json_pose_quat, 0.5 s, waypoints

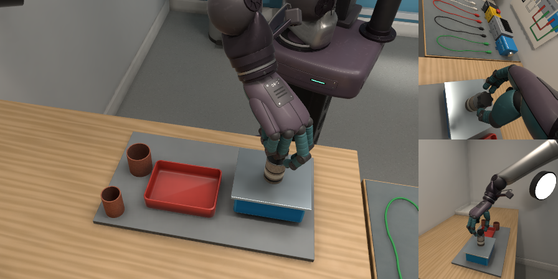R 472 120 144, -1 0 -100, 32 95 -1, 38, tips 15 20 124, 24 73 125, 6 73 125, -10 41 66, -21 39 60. Camera 901 236 609, -60 -35 -72, -52 85 2
{"arm": {"position": [0.472, 0.120, 0.144], "rotation": [0.006, -0.163, -0.987, 0.002], "gripper": 0.038, "thumb": [0.015, 0.020, 0.124], "index": [0.024, 0.073, 0.125], "middle": [0.006, 0.073, 0.125], "ring": [-0.010, 0.041, 0.066], "little": [-0.021, 0.039, 0.060]}}

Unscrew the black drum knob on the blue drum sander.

{"arm": {"position": [0.472, 0.118, 0.144], "rotation": [0.001, -0.553, -0.833, 0.002], "gripper": 0.039, "index": [0.024, 0.074, 0.125]}}
